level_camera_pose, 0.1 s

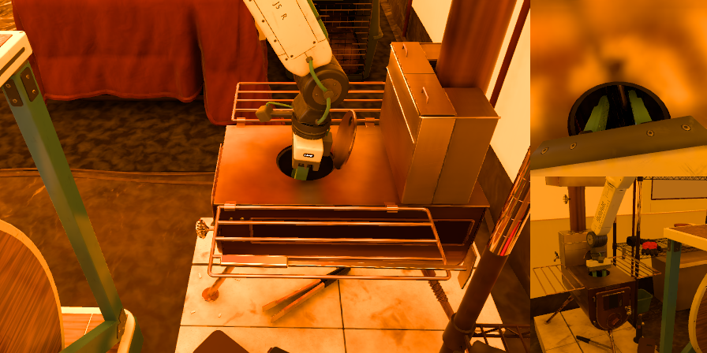R 52 595 683, -14 99 1, 3 0 100, 36. Camera 1087, -1 65 76, 100 2 0
R513649421486599501503500600036

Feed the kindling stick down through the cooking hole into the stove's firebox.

R513645421
